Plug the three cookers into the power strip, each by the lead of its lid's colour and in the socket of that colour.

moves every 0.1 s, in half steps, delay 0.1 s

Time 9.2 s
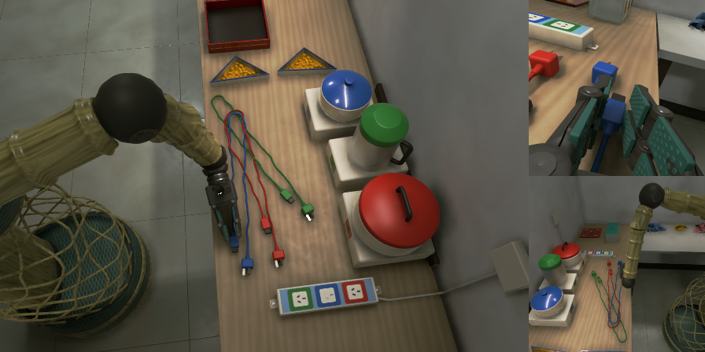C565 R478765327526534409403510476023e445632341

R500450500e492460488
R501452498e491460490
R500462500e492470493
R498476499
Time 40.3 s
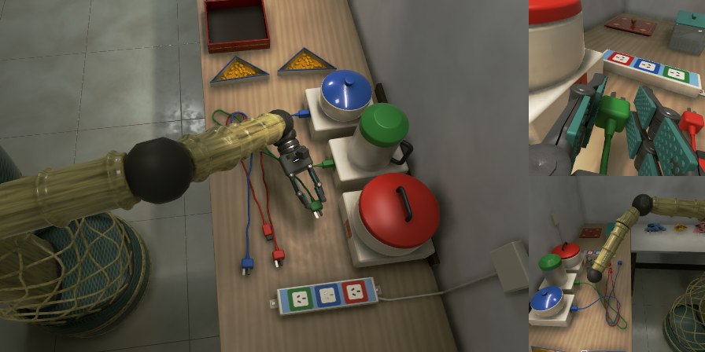C565 R536746345541536416409521465033e455649320

R522462453529540458500
R521464450527542457500
R518468449523542457500e504496456
R515472444522542455500e505498453
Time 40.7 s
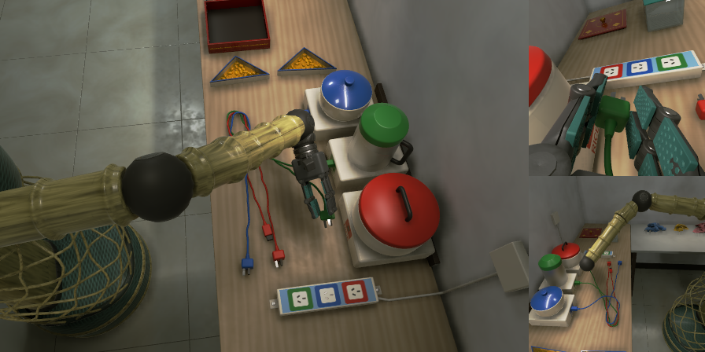C565 R541738334528543414416554500033e456646311

R513478443522542455500e505496455
R513480445522544455500e505500455
R510484446519544456500
R506488445517544455500
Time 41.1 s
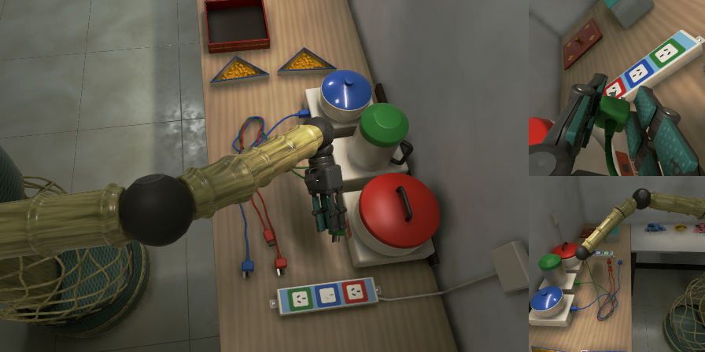C565 R544733322515550415444575534033e457646301

R504492446517544455500
R501494447520544454500e499494442
R499498448520544454500e498496437
R497500447517546455500e496498438
